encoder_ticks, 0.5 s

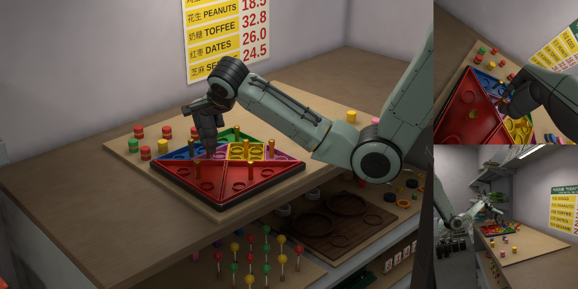R joints -71 17 103 -32 -93 38, 359 498 71, 9 -4 -99, 93 37 7, 7, tips 19 37 149, 22 73 150, 8 54 78, -13 51 69. Torso joints 676. Base. Camera -898 451 726, 89 2 -46, 0 -100 -4
1238,2241,3225,1679,991,2482,7,19,37,149,22,73,150,8,54,78,-13,51,69,676,0,0,2048

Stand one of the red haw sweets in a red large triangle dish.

1239,2257,3228,1681,977,2467,12,19,35,149,21,77,150,8,53,86,-13,48,78,676,0,0,2048
